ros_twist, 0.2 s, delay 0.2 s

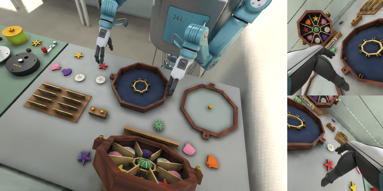R 365 -335 80, 0 0 -100, 100 0 0, 96, tips 15 -12 123, 21 106 124, 4 106 125. L 415 51 110, -8 -1 -100, -100 0 8, 96, tips 15 12 123, 21 -106 124, 4 -106 125. Base. Camera 862 49 629, -52 -15 -84, -38 92 7

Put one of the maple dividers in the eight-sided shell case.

right_twist: {linear: {x: 0.000, y: 0.000, z: 0.000}, angular: {x: 0.00, y: 0.00, z: 0.00}}
right_gripper: {position: 0.096}
right_thumb: {thumb_x: 0.000, thumb_y: 0.000, thumb_z: 0.000}
right_index: {index_x: 0.000, index_y: 0.000, index_z: 0.000}
right_middle: {middle_x: 0.000, middle_y: 0.000, middle_z: 0.000}
left_twist: {linear: {x: 0.000, y: 0.000, z: 0.000}, angular: {x: 0.00, y: 0.00, z: 0.00}}
left_gripper: {position: 0.096}
left_thumb: {thumb_x: 0.000, thumb_y: 0.000, thumb_z: 0.000}
left_index: {index_x: 0.000, index_y: 0.000, index_z: 0.000}
left_middle: {middle_x: 0.000, middle_y: 0.000, middle_z: 0.000}
cmd_vel: {linear: {x: -0.014, y: -0.255}, angular: {z: 0.19}}
